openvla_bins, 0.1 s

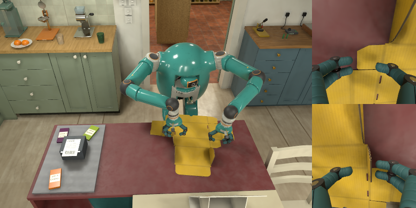R 114 183 1442, 12 77 63, -99 4 14, 44, tips 0 -31 130, 12 30 131, -12 30 130. L 365 219 1442, -11 76 65, -99 -14 0, 44, tips 0 31 130, 12 -30 130, -12 -30 130. Base. Camera 1113, 0 -76 -64

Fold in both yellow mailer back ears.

131 136 134 130 124 133 89 128 128 128 128 128 128 128 128 128 127 131 131 127 130 125 89 128 128 128 128 128 128 128 128 128 128 128 128
